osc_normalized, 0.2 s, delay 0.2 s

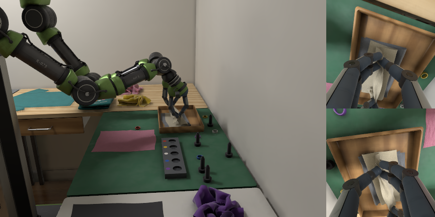R 706 38 65, 1 0 -100, -100 3 -1, 0, tips 0 -6 146, 12 6 147, -12 4 147. L 686 187 66, 1 0 -100, 98 20 1, 0, tips 0 5 147, 12 -5 147, -12 -5 148. Base. Camera 590 -1149 509, 4 94 -33, 100 -5 -2

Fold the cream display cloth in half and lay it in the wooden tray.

[-0.015, -0.001, 0.113, -0.001, -0.016, 0.000, 1.00, 0.000, 0.000, 0.000, 0.000, 0.000, 0.000, 0.000, 0.000, 0.000, 0.008, 0.001, 0.121, -0.002, -0.007, 0.000, 1.00, 0.000, 0.000, 0.000, 0.000, 0.000, 0.000, 0.000, 0.000, 0.000, 0.000, 0.000, 0.000]
